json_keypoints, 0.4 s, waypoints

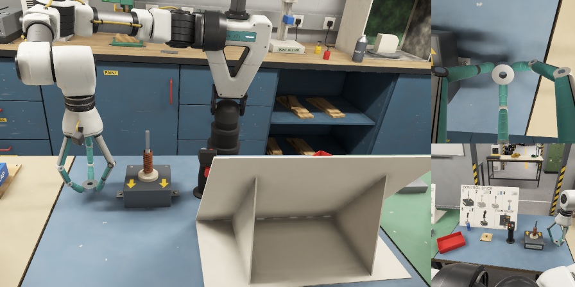R 551 -410 32, 0 0 -100, -37 -93 0, 33, tips 0 -23 199, 19 11 199, -20 11 199. Base. Camera 1224 -206 526, -87 12 -48, 9 99 8
{"arm": {"points": [550.8, -409.7, 152.4, 560.5, -385.5, 32.4, 541.2, -434.3, 32.4], "thumb": [0.0, -22.8, 198.8], "index": [19.4, 11.3, 199.0], "middle": [-19.6, 11.5, 198.6]}, "base": [0.0, 0.0, 0.000]}

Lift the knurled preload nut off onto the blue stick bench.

{"arm": {"points": [550.7, -409.7, 132.4, 557.8, -392.3, 12.4, 543.9, -427.5, 12.4], "thumb": [0.0, -14.8, 196.8], "index": [8.4, 4.3, 196.0], "middle": [-9.6, 5.5, 195.6]}, "base": [0.0, 0.7, 0.000]}
